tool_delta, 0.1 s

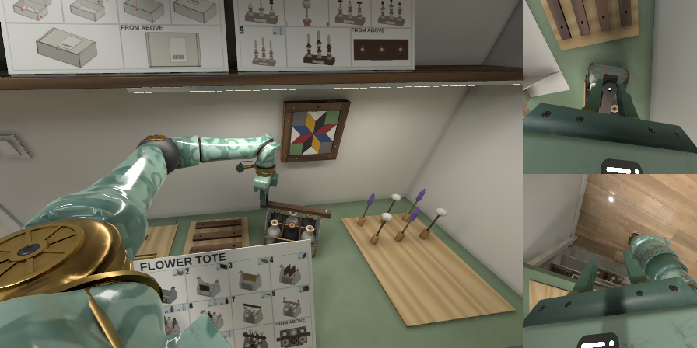R 517 424 -193, 2 100 -1, -73 1 -69, 48. L 11 460 515, -1 100 0, 29 0 96, 26. Base. Head 42 34. Camera 1465, 0 56 83, 100 0 0

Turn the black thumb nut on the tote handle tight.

R500500500500500500501 L499500499501500555474 B500500500
